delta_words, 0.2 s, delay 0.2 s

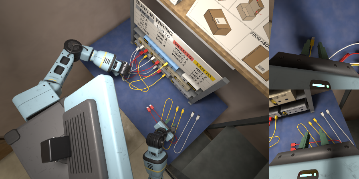R 228 1022 85, 58 65 49, 66 -2 -75, 33. L -121 1110 487, -29 86 42, 81 -1 59, 27. Base. Camera 1166, 0 96 28, 100 0 0

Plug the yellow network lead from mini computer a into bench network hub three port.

R right 0 L left 5 down 9 tipaway 0 B500500500
